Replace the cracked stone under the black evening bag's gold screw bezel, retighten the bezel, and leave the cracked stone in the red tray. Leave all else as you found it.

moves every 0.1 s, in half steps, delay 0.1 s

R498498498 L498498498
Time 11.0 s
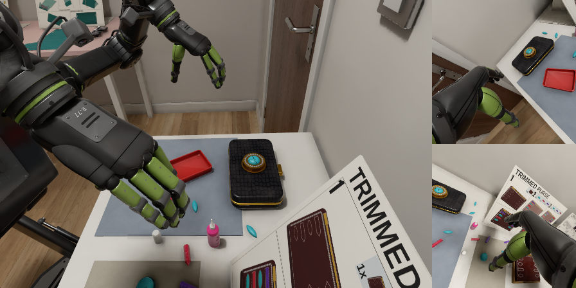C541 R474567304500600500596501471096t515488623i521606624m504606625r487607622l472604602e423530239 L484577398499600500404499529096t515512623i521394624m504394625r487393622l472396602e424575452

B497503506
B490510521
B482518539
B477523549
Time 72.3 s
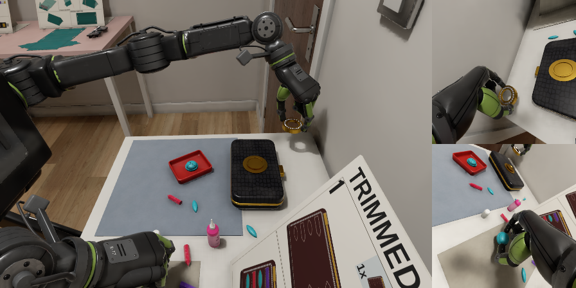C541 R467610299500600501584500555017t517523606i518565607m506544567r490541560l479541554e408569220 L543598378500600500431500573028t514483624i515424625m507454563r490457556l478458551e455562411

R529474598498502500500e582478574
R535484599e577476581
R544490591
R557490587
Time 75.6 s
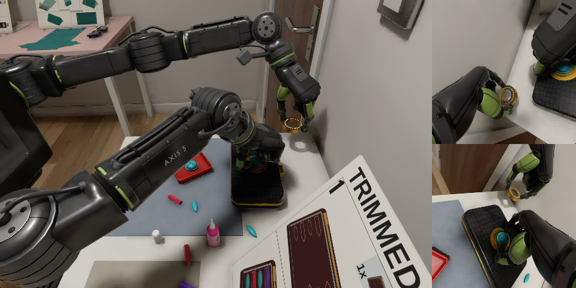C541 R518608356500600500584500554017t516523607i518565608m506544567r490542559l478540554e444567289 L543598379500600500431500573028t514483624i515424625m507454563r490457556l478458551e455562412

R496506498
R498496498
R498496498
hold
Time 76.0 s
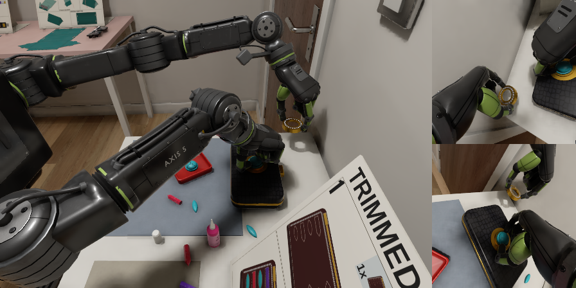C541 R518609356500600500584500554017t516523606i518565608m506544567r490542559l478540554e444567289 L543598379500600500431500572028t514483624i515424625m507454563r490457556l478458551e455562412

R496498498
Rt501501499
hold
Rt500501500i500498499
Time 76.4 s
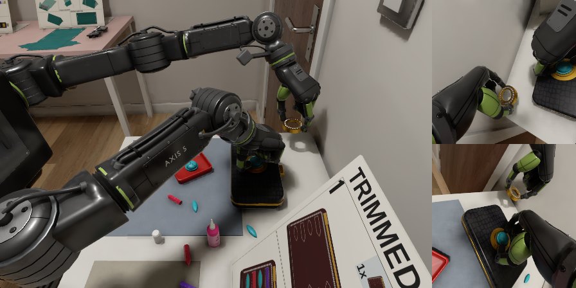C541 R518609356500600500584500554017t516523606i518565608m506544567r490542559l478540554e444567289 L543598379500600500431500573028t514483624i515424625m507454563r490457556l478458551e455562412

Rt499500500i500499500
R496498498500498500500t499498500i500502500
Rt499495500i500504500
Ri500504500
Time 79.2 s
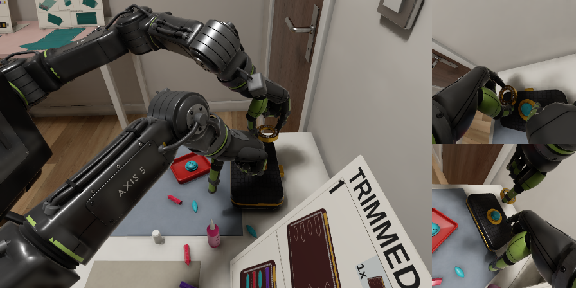C541 R506599339500600500584500554072t515488623i515606624m506544574r490540566l479539559e440562264 L523590361501600500411501455029t514483624i515424625m507454563r490457556l478458551e453548411

R483506476 L478512479500464502500
R484508478 L482516484502464500500
R484510480 L483520486502464500500
R486512482 L485522488500464500500
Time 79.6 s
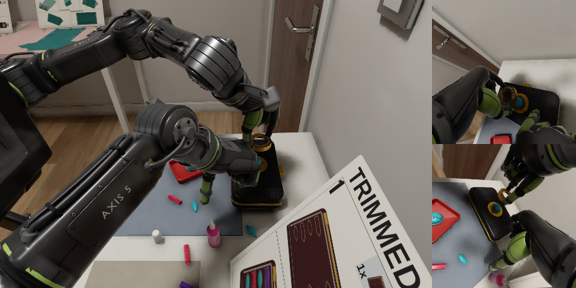C541 R503600334500600500584500554072t515488623i515606624m506544574r490540566l479539559e438563258 L519592357500600500427500431028t514483624i515424625m507454563r490457556l478458551e454548402

R487516487 L489524493500464500500
R491518489 L494522495500468500500
R495516493 L496520498500474502500
R498512498 L498512500500482500500
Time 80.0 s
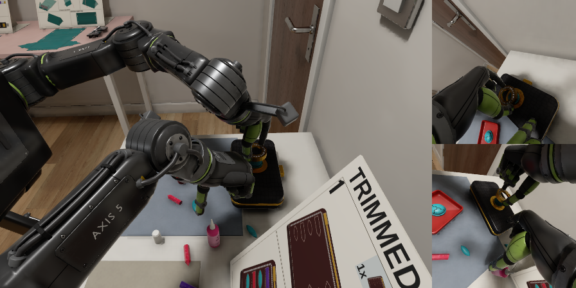C541 R501604331500600500584500554072t515488623i515606624m506544574r490540566l479539559e437565254 L517598355501600500448500415028t514483624i515424625m507454563r490457556l478458551e455552394

R498506500 L496506502500490500500
hold
L498498500
hold
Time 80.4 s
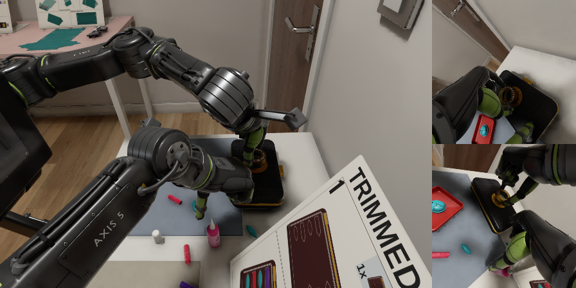C541 R501606330500600500584500554072t515488623i515606624m506544574r490540566l479539559e437566254 L517600355500600500456500410028t514483624i515424625m507454563r490457556l478458551e456554391

hold
hold
R498498502
R498498504 L500496504
hold
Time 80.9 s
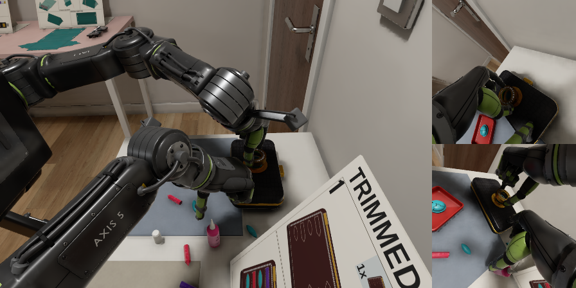C541 R501606330500600500584500554072t515488623i515606624m506544574r490540566l479539559e437566254 L517600355500600500455500410028t514483624i515424625m507454563r490457556l478458551e456554391

L500498502
hold
L498498500
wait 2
R498502500
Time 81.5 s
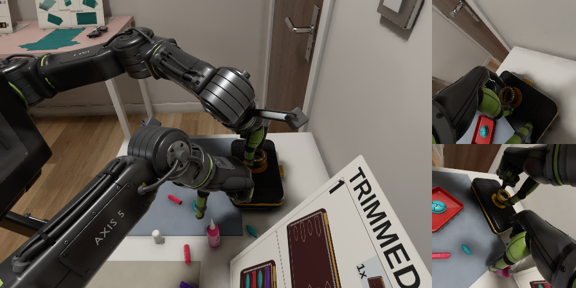C541 R500606331500600500584500554072t515488623i515606624m506544574r490540566l479539559e437566254 L517600355500600500455500410028t514483624i515424625m507454563r490457556l478458551e456554391

R498506500
R498508500
R498506500
R500506500
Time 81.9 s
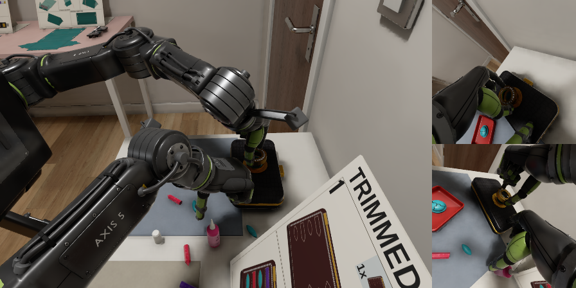C541 R500607331500600501584499554072t515488623i515606623m506544574r490540566l479539559e437567254 L517600355500600500455500410028t514483624i515424625m507454563r490457556l478458551e456554391

Ri501499500
hold
hold
R498506500i501499501
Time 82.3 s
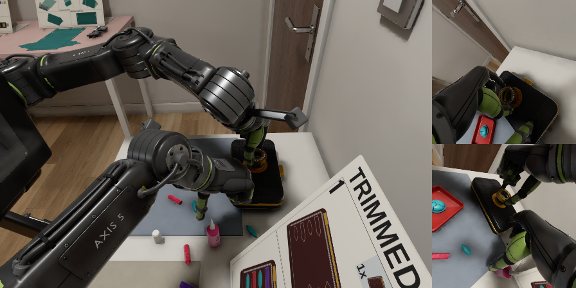C541 R501607331501600501584499554072t515488623i515606623m506544574r490540566l479539559e437567254 L517600355500600500455500410028t514483624i515424625m507454563r490457556l478458551e456554391

R496508500
hold
R498508502
L500500502e498494498
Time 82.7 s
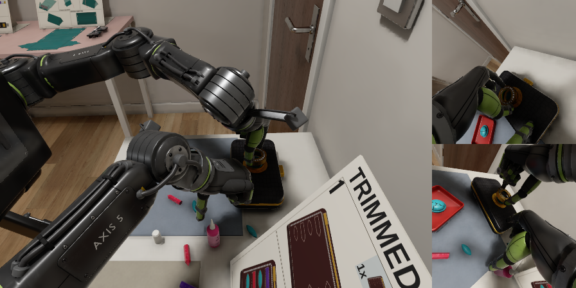C541 R501607331501600501584498554072t515488623i515607623m506544574r490540566l479539559e437567253 L517600355500600500455500410028t514483624i515424625m507454563r490457556l478458551e456554391

L500504504
R498510500 L498506502
L498508502
Ri501498500 L500506502
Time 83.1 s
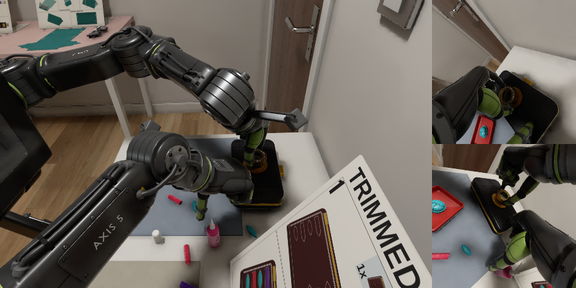C541 R501607331502600501584498554072t515488623i515606624m506544574r490540566l479539559e437567253 L517601355500600500455500411028t514483624i515424625m507454563r490457556l478458551e456553391

L500506502
L498506502
Ri500497501 L498506502
L500506500
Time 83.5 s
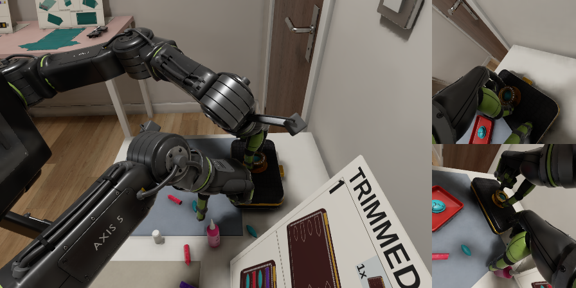C541 R501607331502600502584498554072t515488623i515606623m506544574r490540566l479539559e437567253 L517603355500600500455500410028t514483624i515424625m507454563r490457556l478458551e456554391

L500504500
Ri501495502 L498504502
Ri501493502 L498504502
Ri501491503 L498498502
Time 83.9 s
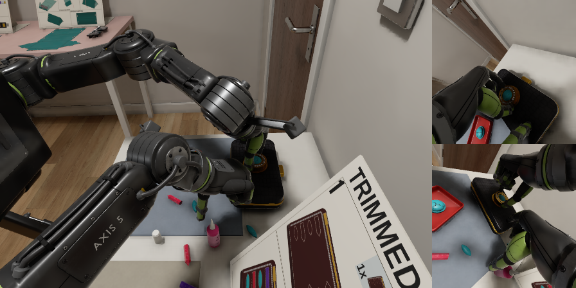C541 R501607331502600502584498554072t515488623i515607623m506544574r490540566l479539559e437568253 L517604355500600500455500410029t514483624i515425625m507454563r490457556l478458551e456555391

Ri501490503
Ri501489503
Ri501488503
Ri500487503
Ri500487503
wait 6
Ri501488503 L500498500500504500500
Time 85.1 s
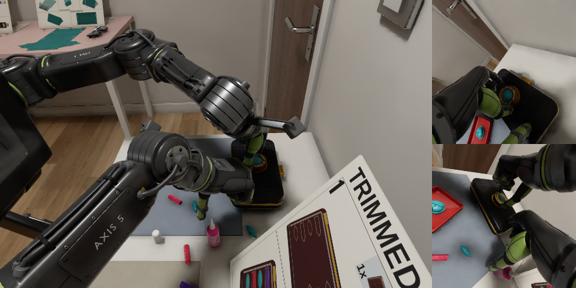C541 R501607331502600502584497554071t515488623i515604624m506544574r490540566l479539559e437567253 L517604355500600500455500411029t514483624i515425625m507454563r490457556l478458551e456555392

L500500500500514500500
L500500500500552500500
L500498500500590500500
L500498502498608500500e486494611
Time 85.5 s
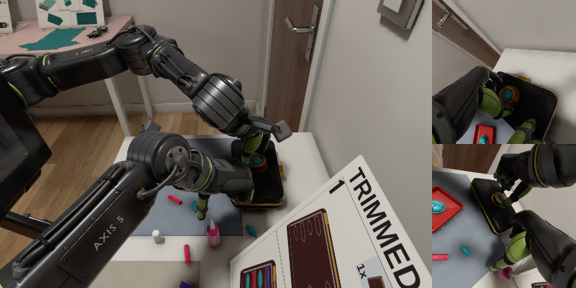C541 R501607331502600502584497554071t515488623i515604624m506544574r490540566l479539559e437567253 L517604355500600501433500426029t514483624i515425625m507454563r490457556l478458551e456555397

Ri501488503 L500500502498610500500
L500500500500610500500
L500498500500608498500e477522582
L498498500498602498500
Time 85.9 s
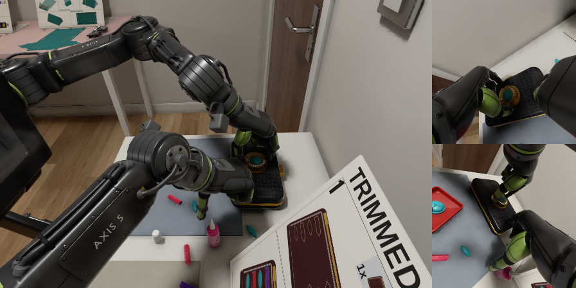C541 R501607331502600502584497554071t515488623i515603624m506544574r490540566l479539559e437567253 L517604355499600501400499499029t515483624i515425625m507454563r490457556l478458551e452555419

L498498500498594500500
L500498500500588500500
L500498500500588500500e499528506
L500498500498586500500
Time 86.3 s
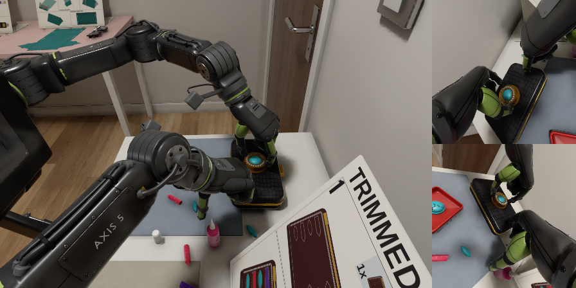C541 R501607331502600502584497554070t515488623i515603624m506544574r490540566l479539559e437567253 L517604355500600501424499565028t515482624i515424625m507454563r490457556l478458551e450561428

L500498500498578500500
L498500500498570500500t499491499i501510499
L498502498500540500500t500497500i501504500
R494512497 L498504500500506500500t500501500i500499500
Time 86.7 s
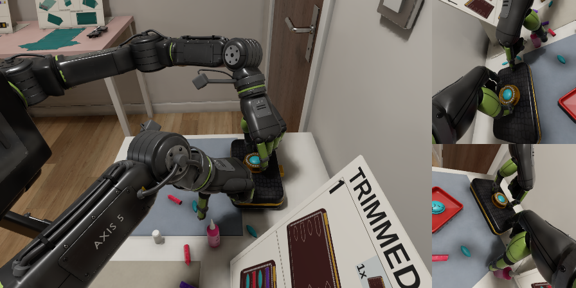C541 R501607331502600502584497554070t515488623i515603624m506544574r490540566l479539559e437567253 L518604355500600500468501595028t515482624i515423625m507454563r490457556l478458551e452567424

Ri502489503 L498502500500466502500t500503500i500497500
L498502500500432502500t500503500e486476533
L498500500500416500500
L498498500500416500500
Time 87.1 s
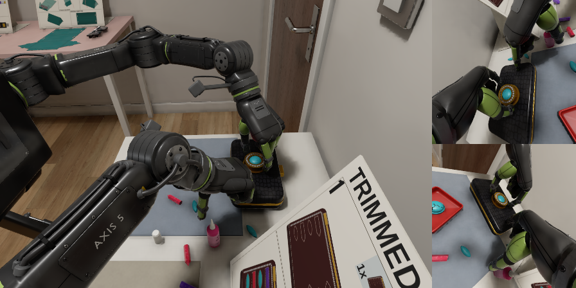C541 R501607331502600502584497554070t515488623i515602625m506544574r490540566l479539559e437567253 L517605355500600500439500579033t515485624i515420625m507454563r490457556l478458551e451565427

L498496498500416502500
L498498496498412502500t500501500m500501502r500501501l500501501
L498498496498406500500m500501505r500502504l500500503
L498498498500402500500m500500506r500501503l500501504
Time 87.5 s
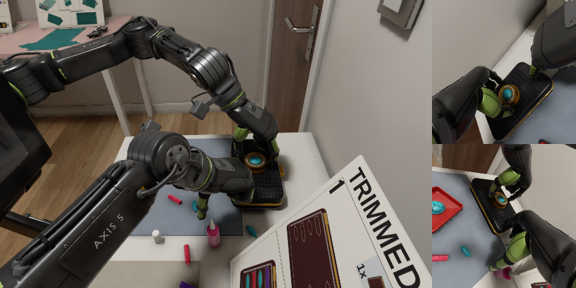C541 R501607331502600502584497554070t515488623i516602625m506544574r490540566l479539559e437567253 L517605355499600499403500526033t515486624i515420625m507455564r490458557l478458552e450558427

Ri501489502 L498498498502396502500m500500506r500501503
L498496498502390502500m500501505r500500502l501503504
L496496498500390500500r500500502l501502503
L494500497500396500500t500499500r500500502l501501503e516502393
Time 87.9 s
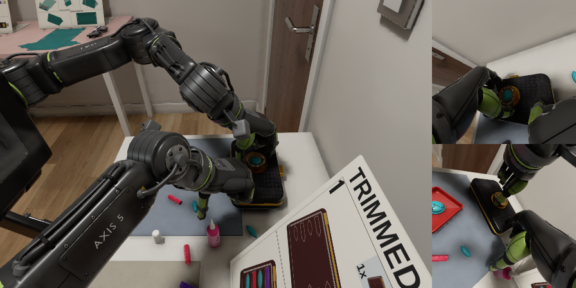C541 R501607331502600502584497554070t515488623i516602624m506544574r490540566l479539559e437567253 L518605355500600499414500449034t515487624i515420625m507456572r490459561l478461556e454555412

L496500498502412502500r500500502
L496498498502440502500t500499500i500505500m500500502r500501504l501500502
L496500500500476502500t500500499
L496500500500520502500t500499500i500502500
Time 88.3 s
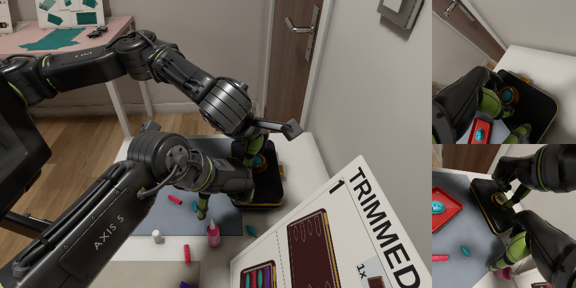C541 R501607331502600502584497554070t515488623i516603624m506544574r490540566l479539559e437567253 L518605355500600500454500411032t515487624i515422625m507456573r490460565l479461559e456556393

L498498502500568500500t500494500i501504500m499500500
L500498500500600500500t500490500i501508499m500500497r500499498l500500498e489486601
L500498502500610500500t500488498i501511498r500500497
L498498502500610500500m500500497r500500497l501500497
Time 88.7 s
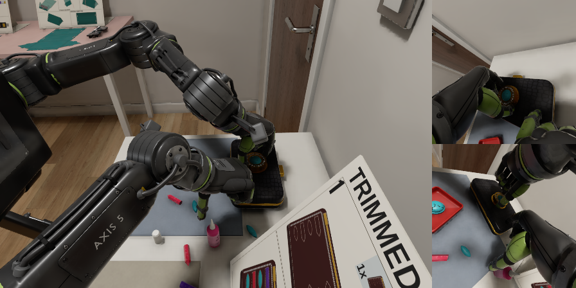C541 R501607331502600502584497554070t515488623i515603624m506544574r490540566l479539559e437567253 L517605355500600500414500449029t515484625i515424625m506456572r490460565l479461559e455554405

L498498500500610500500t500487498i501512498m500500497r500500497e478518588
L500498500498608498500m500500497r500500497l501499497
L500496502498598498500m500500497r500500497
L500496502498590500500m500500497r500500497l500500498
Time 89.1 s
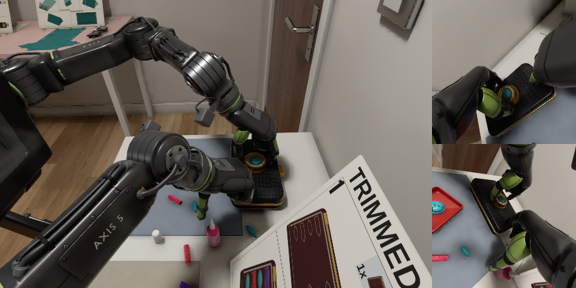C541 R501607331502600502584497554070t515488623i515602624m506544574r490540566l479539559e437567253 L517605355500600500404500526028t516483624i515424625m506456569r490460561l479460555e451558424

Ri501489503 L500498502498588500500m500500497r500499497l500500498e496524516
L500498502498588498500
L500496500500582498500t499489498m500500497r500499498l500499498
R494510497 L500496500500578500500
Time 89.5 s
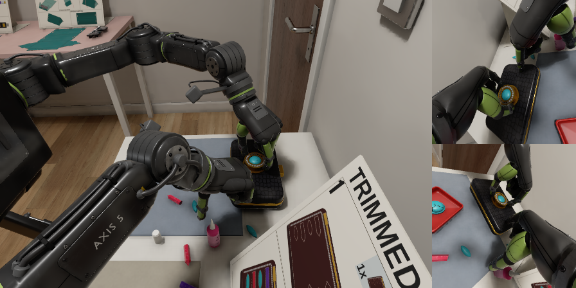C541 R501607331502600502584497554070t515488623i515602625m506544574r490540566l479539559e437568253 L517605355500600500440500580028t516482624i515423625m506456565r490459558l479460553e450563428

L500498500498560500500t499494499i501508499m500500499
R494512497 Lt500499500i500501500m500500501r500500501l500501501
L500498502500490500500t500501500i500498500m500500502
Ri500489502 L500496502500450502500t500503500i500497500
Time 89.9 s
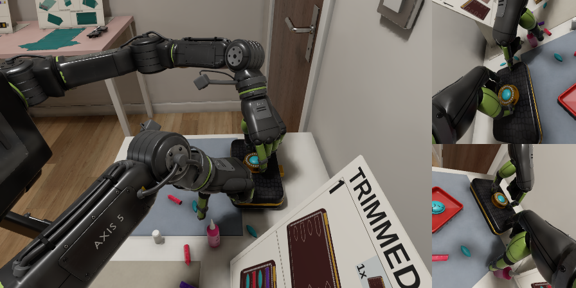C541 R501607331502600502584497554070t515488623i515602625m506544574r490540566l479539559e437567253 L517605355500600500468500595029t517483624i515422625m506456564r490459557l478460552e453568423

L498498502500424502500e484470534
L496498498500416500500
L498498498500416500500
L498498498498414502500i500501500m500500501r500500501l501500501
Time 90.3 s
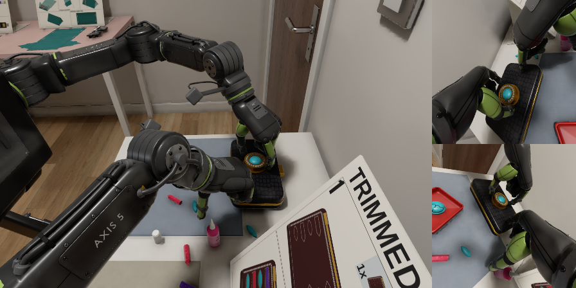C541 R501607331502600502584497554070t515488623i514602625m506544574r490540566l479539559e437567253 L517605356500600500423500564033t517486624i515420625m506456565r490459558l478460553e450562429

L498498496498410502500t499500500m500500505r500500502l501500503
Ri502489502 L498498496500406500500m500500506l500500503
L498498496502398500500m500500506r500500502l500500503
Ri502489503 L496498498500392502500r500500502l500500503
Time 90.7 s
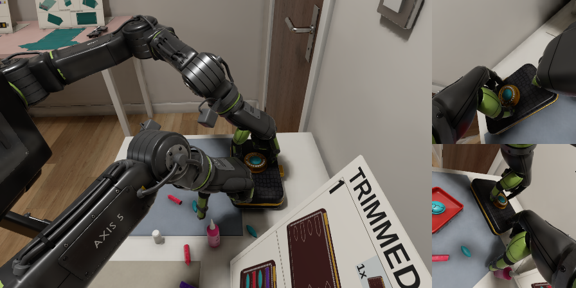C541 R501607331502600502584497554070t515488623i515602624m506544574r490540566l479539559e437567253 L517605355500600499400500500033t516486624i515420625m506456571r490459560l478461556e451556424

L496498498500390502500
L498498498502390502500r500500502
L496498498502402502500t500499500r500500502e512502395
L496498498500420502500
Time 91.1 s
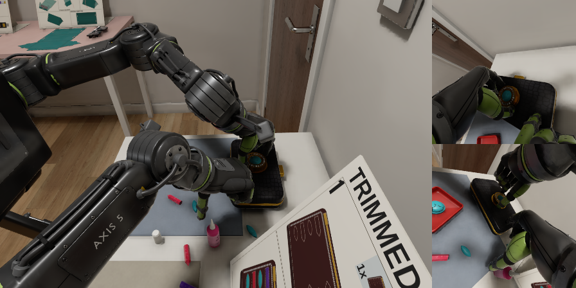C541 R501607331502600502584497554070t515488623i516602625m506544574r490540566l479539559e437567253 L518605355500600499431500428034t515487624i515420625m506456573r490459563l478461558e456555404

L496498500500452500500r500500502
L494502499502482500500r500501501
Lr500501501
Lm500500501l500500501
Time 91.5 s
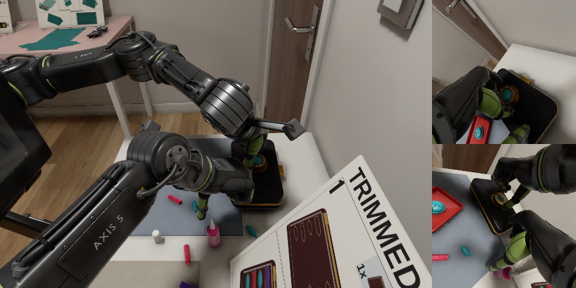C541 R501607331502600502584497554070t515488623i516602625m506544574r490540566l479539559e437567253 L517605355501600500456500410033t515486624i515420625m506456573r490460565l478461558e456556392

Lr500500501
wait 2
L500496500500504500500t500495500i501505500
L500496498500516500500
L500496498500552500500t500499500i500501500
